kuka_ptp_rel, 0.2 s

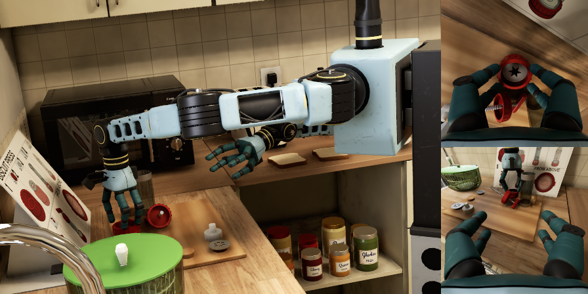R joints 31 40 -61 121 -141 23 -82, 441 66 108, 44 86 -26, 89 -46 0, 86, tips 19 -51 131, 19 51 131, -19 51 131, -19 -51 131. L joints 93 46 -106 66 -83 78 -6, 573 347 54, 0 0 -100, 91 -42 0, 45, tips 19 31 130, 19 -30 131, -19 -30 131, -19 31 131. Torso joints 753. Base. Camera -326 1441 589, 47 -84 -26, -88 -46 -10

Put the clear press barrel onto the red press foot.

R: GRIP(86.5)
L: GRIP(54.5)
